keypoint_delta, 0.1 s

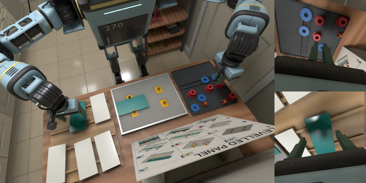R -331 639 249, 2 100 -1, -99 2 -17, 85. L 318 593 389, 0 100 -1, 29 -1 -96, 13. Base. Camera 701, -6 86 50, 100 7 0

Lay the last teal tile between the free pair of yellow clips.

R500500500499500500499499499 L500500500500500500500500500 B500500500
